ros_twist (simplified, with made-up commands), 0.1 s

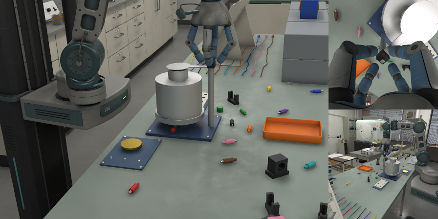R 513 30 226, 0 -1 -100, -15 99 -1, 37, tips 0 -28 157, 28 0 157, 0 28 157, -27 0 157. Base. Camera 904 -1099 567, -40 83 -39, 91 42 -4

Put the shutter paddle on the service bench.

twist: {linear: {x: -0.001, y: -0.003, z: -0.005}, angular: {x: 0.00, y: 0.00, z: 0.00}}
gripper: {position: 0.036}
thumb: {thumb_x: 0.000, thumb_y: 0.000, thumb_z: 0.000}
index: {index_x: 0.000, index_y: 0.000, index_z: 0.000}
middle: {middle_x: 0.000, middle_y: 0.000, middle_z: 0.000}
ring: {ring_x: 0.000, ring_y: 0.000, ring_z: 0.000}
cmd_vel: {linear: {x: 0.000, y: 0.000}, angular: {z: 0.00}}
